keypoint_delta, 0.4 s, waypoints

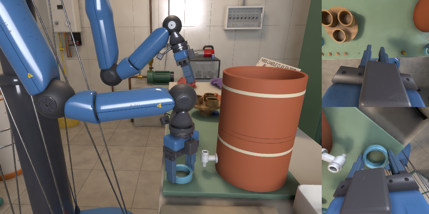R 55 390 542, 1 100 0, -75 1 -66, 67. L 121 194 898, 35 94 -6, -25 3 -97, 24. Base. Camera 1223, 0 33 94, 100 1 0

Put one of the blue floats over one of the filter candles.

R504349532534488495536508511 B500500500
